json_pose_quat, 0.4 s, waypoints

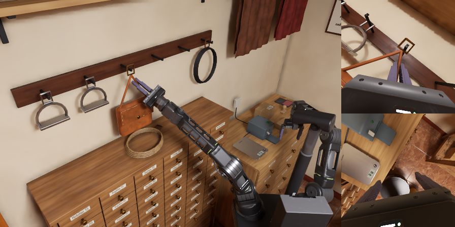R 549 -197 1068, 0 0 -100, 0 -100 0, 110. L 214 776 1646, 42 79 46, 63 -61 47, 9. Camera -914 543 2225, 83 5 -56, 5 -100 0
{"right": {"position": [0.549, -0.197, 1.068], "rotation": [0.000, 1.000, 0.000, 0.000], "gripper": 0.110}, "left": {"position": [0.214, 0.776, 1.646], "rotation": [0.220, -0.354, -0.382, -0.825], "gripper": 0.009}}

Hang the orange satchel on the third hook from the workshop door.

{"left": {"position": [0.238, 0.800, 1.636], "rotation": [0.221, -0.354, -0.382, -0.824], "gripper": 0.000}}
